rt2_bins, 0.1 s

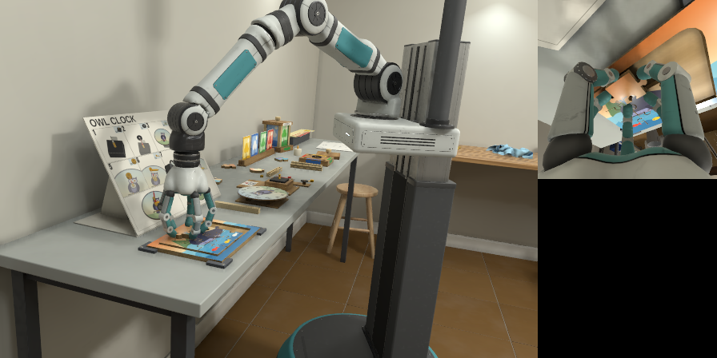R 577 373 30, 0 0 -100, -93 37 0, 55, tips 0 -33 146, 35 -12 147, 21 30 147, -21 31 147, -34 -12 147. Base. Camera 438 1345 388, -5 -97 -23, -100 3 6

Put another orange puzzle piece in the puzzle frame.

0 128 128 128 128 128 128 165 128 128 128 129 128 128 129 129 128 128 128 128 128 128 128 128 128 128
